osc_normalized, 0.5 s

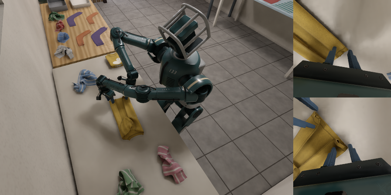R 356 -133 885, 24 -7 -97, -55 -83 -8, 38. L 480 -142 886, -13 1 -99, 46 -89 -7, 37. Base. Camera 602 683 1879, -29 -57 -77, -90 44 1

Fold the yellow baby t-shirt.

[-0.003, -0.002, -0.062, 0.000, 0.000, 0.000, 0.32, 0.005, -0.006, -0.083, 0.000, 0.000, 0.000, 0.34, 0.000, 0.000, 0.000]
